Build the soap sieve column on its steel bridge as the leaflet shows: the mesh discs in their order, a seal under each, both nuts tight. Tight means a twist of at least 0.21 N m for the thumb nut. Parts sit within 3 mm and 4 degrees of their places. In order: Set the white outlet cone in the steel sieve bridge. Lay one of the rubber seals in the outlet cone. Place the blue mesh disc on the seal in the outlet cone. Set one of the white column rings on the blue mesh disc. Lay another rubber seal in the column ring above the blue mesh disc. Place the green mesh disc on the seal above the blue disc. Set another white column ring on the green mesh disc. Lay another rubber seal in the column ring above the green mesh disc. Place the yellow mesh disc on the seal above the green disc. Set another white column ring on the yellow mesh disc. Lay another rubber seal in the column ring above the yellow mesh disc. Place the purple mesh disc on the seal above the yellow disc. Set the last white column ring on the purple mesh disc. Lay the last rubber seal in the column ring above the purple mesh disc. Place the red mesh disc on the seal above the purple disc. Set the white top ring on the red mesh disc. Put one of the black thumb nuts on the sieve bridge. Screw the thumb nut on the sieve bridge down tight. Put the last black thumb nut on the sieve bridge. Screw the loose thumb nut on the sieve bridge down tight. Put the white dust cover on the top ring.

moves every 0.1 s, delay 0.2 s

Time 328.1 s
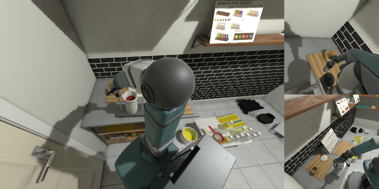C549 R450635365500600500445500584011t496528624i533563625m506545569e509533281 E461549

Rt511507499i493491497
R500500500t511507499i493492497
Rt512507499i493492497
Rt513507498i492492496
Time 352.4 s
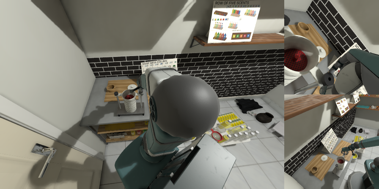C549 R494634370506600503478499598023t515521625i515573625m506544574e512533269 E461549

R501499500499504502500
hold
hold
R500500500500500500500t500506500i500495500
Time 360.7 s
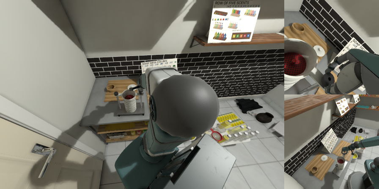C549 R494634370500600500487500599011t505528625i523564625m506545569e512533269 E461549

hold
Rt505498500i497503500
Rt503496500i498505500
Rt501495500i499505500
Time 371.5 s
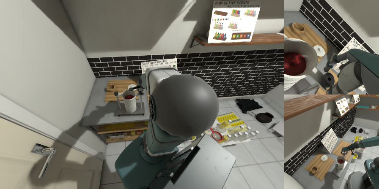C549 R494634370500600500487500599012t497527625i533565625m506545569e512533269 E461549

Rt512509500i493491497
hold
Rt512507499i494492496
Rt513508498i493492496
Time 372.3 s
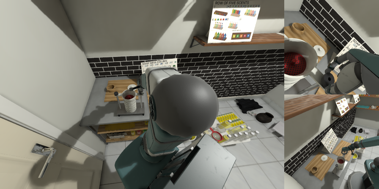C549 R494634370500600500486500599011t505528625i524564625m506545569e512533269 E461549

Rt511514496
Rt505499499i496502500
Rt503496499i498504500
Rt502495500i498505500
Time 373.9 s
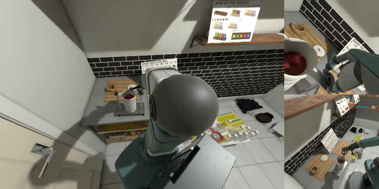C549 R494634370500600500487500599005t499532625i530560625m506545569e512533269 E461549

Rt514509497i492492496
Rt514511497i492491496
Rt514512496i493490496
hold
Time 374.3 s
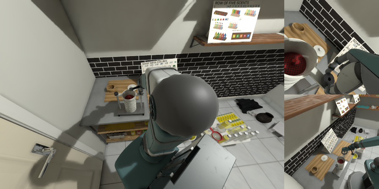C549 R494634370500600500486500599012t506527625i523564625m506545569e512533269 E461549

Rt510514496i498488497
Rt504498500i498503500
Rt502495500i498506500
Rt500496500i500505500
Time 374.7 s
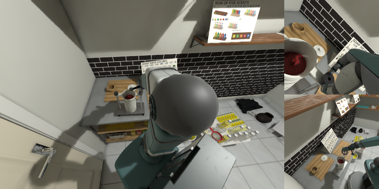C549 R494634370500600500486500599015t515525625i516566625m506545569e512533269 E461549

Rt493498500i507503500
Rt485503500i514497500
Rt481508500i517493500
Rt486510500i512491500
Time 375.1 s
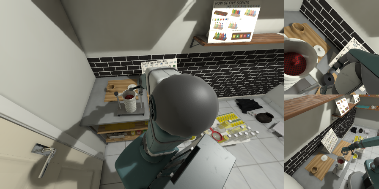C549 R494634370500600500487500599022t512521625i518571625m506545569e512533269 E461549

Rt497511499i504490499
Rt507513499i496488498
Rt511513499i493487497
Rt512508500i494491497
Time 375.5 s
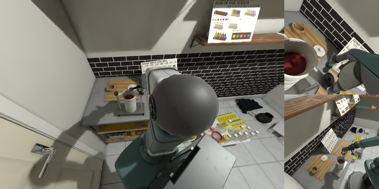C549 R494634370500600500487500599006t497532625i532561625m506545569e512533269 E461549

Ri493492497
Rt512507499
Rt513508498i492493496
Rt514509497i492492496
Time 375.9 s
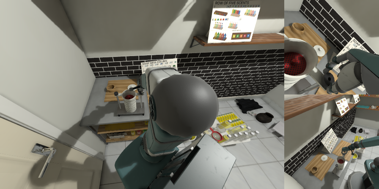C549 R494634370500600500487500599007t501531625i529561625m506545569e512533269 E461549

Rt514510497i492492496
Rt514512497i493490497
Ri494489497
Rt510514496
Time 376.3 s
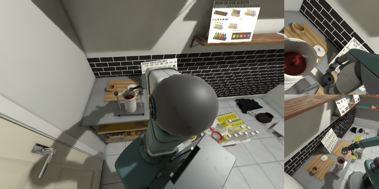C549 R494634370500600500486500599013t508526625i521565625m506545569e512533269 E461549

Rt504499499i497502500
Rt503496499i499505500
Rt501495500i499505500
Rt496497500i504504500
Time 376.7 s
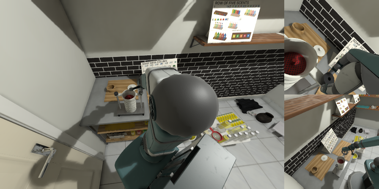C549 R494634370500600500486500599017t515524625i515567625m506545569e512533269 E461549

Rt487501500i512499500
Rt482506500i517494500
Rt483509500i515492500
Rt492510500i507491499
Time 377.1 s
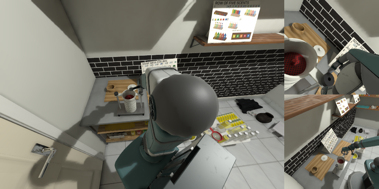C549 R494634370500600500487500599022t512521625i519571625m506545569e512533269 E461549

Rt503512500i499489498
Rt510514499i493487496
Rt512509500i493490497
Rt512508500
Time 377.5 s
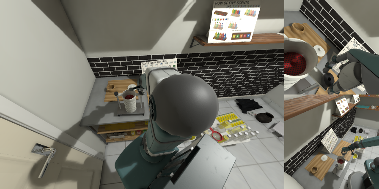C549 R494634370500600500487500599005t498532625i532560624m506545569e512533269 E461549

Rt512507499i494492497
Rt512508498i493492497
Rt513509497i492492496
Rt514510497i492492496
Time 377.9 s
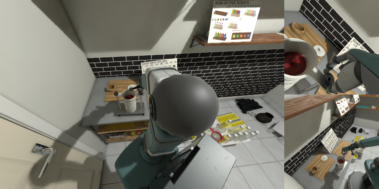C549 R494634370500600500487500599008t501530625i529561625m506545569e512533269 E461549

Rt514511497i493491496
Rt513513497i494490497
Rt511514496i496489497
Rt506500499i496502500
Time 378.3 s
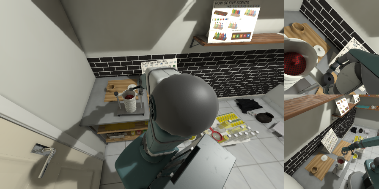C549 R494634370500600500486500599014t510526625i520565625m506545569e512533269 E461549

Rt504497499i498504500
Rt502495500i498505500
R500500500t498497500i501504500
Rt490499500i508501500
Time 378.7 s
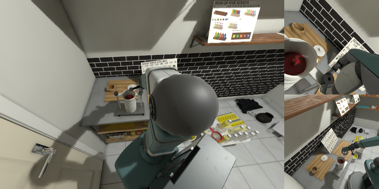C549 R494634370500600500486500599018t516523624i515569625m506545569e512533269 E461549

Rt483504500i515496500
Rt482508500i517492500
Rt489510500i511491500
Rt499512500i502490499
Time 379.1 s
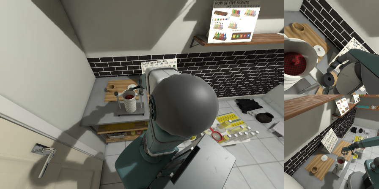C549 R494634370500600500487500599019t504523625i526570625m506545569e512533269 E461549

Rt508514499i494487497
Rt511513499i492487496
Rt512508500i494491497
Ri494492497
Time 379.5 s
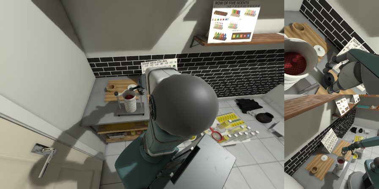C549 R494634370500600500487500599005t498533625i531560625m506545569e512533269 E461549

Rt512507499i493492497
Rt513508498i492492496
Rt514509497i492492496
Rt515510497i492491496
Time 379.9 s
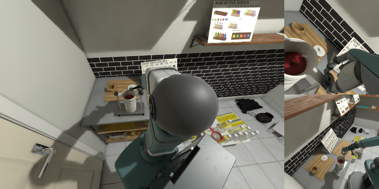C549 R494634370500600500487500599008t501530625i528562625m506545569e512533269 E461549

Rt514512496i493490496
Rt512513496
Rt510514496i498488497
Rt504499500i498502501
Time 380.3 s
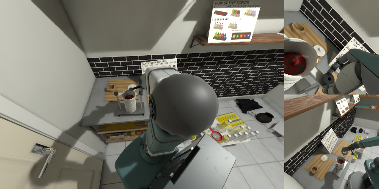C549 R494634370500600500486500599015t511526625i517566625m506545569e512533269 E461549

Rt503496500i499505500
Rt500495500i499505500
Rt494497500i505503500
Rt486502500i513499500
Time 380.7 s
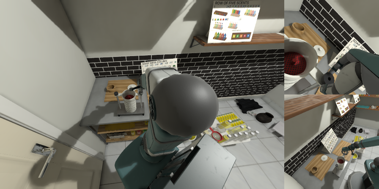C549 R494634370500600500487500599019t516523625i515569625m506545569e512533269 E461549

Rt482507500i518493500
Rt485510499i514491499
Rt494510500i505490499
Rt504512500i496488498
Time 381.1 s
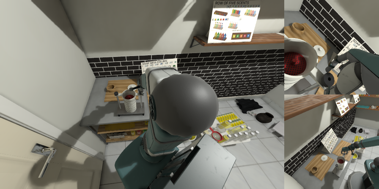C549 R494634370500600500487500599017t501525625i530568625m506545569e512533269 E461549

Rt510513499i492487497
Rt512509500i494491498
Ri494492497
Rt512507499i494492497
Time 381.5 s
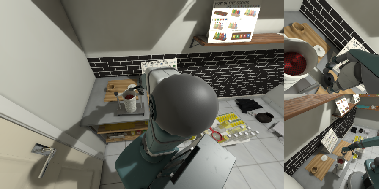C549 R494634370500600500487500599005t499533625i530560625m506545569e512533269 E461549

Rt513508498i493492496
Rt514508497i492492496
Rt515510497i492492496
Rt514511497i492491496
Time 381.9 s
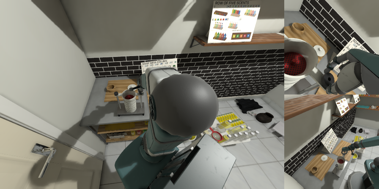C549 R494634370500600500487500599009t502529625i527562625m506545569e512533269 E461549

Rt513513497i494489497
hold
Rt505499499i497501500
Rt503497499i498504500
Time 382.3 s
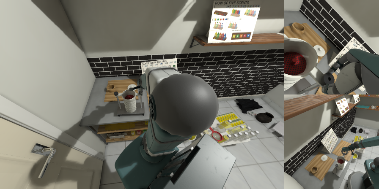C549 R494634370500600500486500599015t513526625i517566625m506545569e512533269 E461549

Rt502495500i499505500
Rt497497500i502504500
Rt489500500i510500500
Rt482505500i516495500
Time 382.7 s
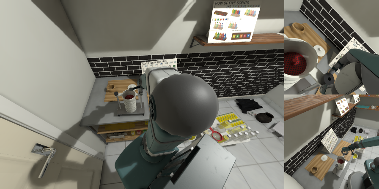C549 R494634370500600500487500599021t516522625i515571625m506545569e512533269 E461549

Rt483509500i517492500
Rt490510500i509491499
Rt501512499i500489498
Rt509514499i493487497
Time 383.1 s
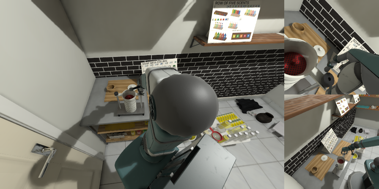C549 R494634370500600500487500599014t498526625i532566625m506545569e512533269 E461549

Rt511513499i493488497
Rt512507500i494491498
Ri494492497
Rt513507499i493492497
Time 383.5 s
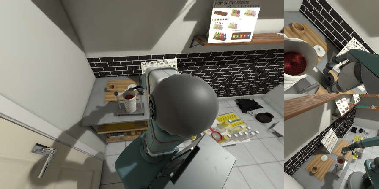C549 R494634370500600500487500599004t499533625i531560625m506545569e512533269 E461549

Rt514508498i492492496
Rt514509497i491492496
Rt515510497i492491496
Rt514512496i493490496
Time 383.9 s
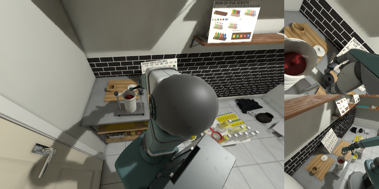C549 R494634370500600500487500599010t503529625i526563625m506545569e512533269 E461549

Rt512514496
Rt510514496
Rt504498500i498503500
Rt503495500i498506500
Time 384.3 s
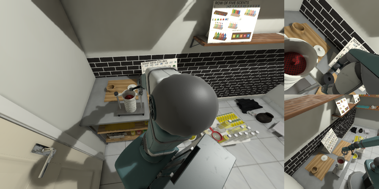C549 R494634370500600500486500599015t513526625i516566625m506545569e512533269 E461549

Rt500496500i500505500
Rt493498500i507502500
Rt484503500i514497500
Rt481508500i517493500
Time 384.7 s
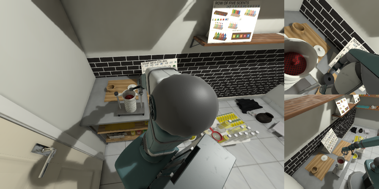C549 R494634370500600500487500599021t516522625i515571625m506545569e512533269 E461549

Rt486510500i512491500
Rt497511499i504490499
Rt507513499i496488497
Rt511513499i492487496
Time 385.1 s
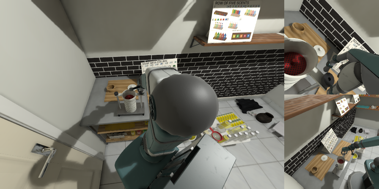C549 R494634370500600500487500599011t496528625i533564625m506545569e512533269 E461549

Rt511508500i493491497
Rt511507500
Rt512507499i493492497
Rt513508499i493492497
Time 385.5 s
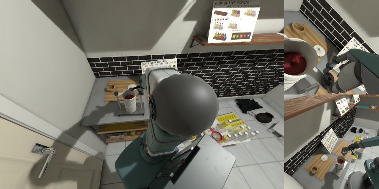C549 R495634370500600500487500599005t500532625i530560625m506545569e512533269 E461549

Rt514508498i492492497
Rt515510497i492491496
Rt514511496i492490496
Rt514513496i494489496
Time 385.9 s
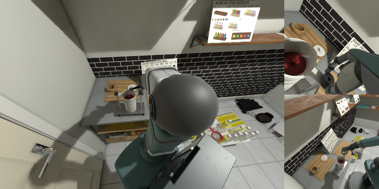C549 R494634370500600500487500599012t504528625i524564625m506545569e512533269 E461549

hold
Rt505499500i498502500
Rt503496500i499505500
Rt501496500i499505500
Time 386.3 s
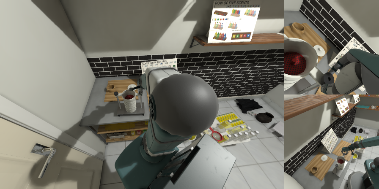C549 R494634370500600500486500599015t515525625i515566625m506545569e512533269 E461549

R500500500t496497500i504503500
Rt487501500i511499500
Rt482506500i517494500
Rt483509499i515492500
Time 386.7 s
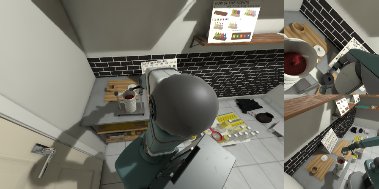C549 R494634370500600500487500599022t514521625i517571625m506545569e512533269 E461549

Rt492510500i507491500
Rt502512499i498489498
Rt510514500i493487497
Rt512509500
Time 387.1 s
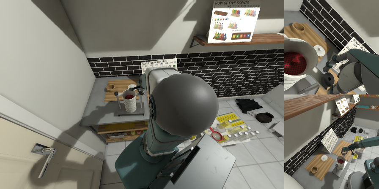C549 R495634370500600500487500599009t496530625i533563625m506545569e512533269 E461549

Ri494491497
Rt512507499i494492497
Rt512507498i492492496
Rt514508498i492492496
Rt514509497i492492496
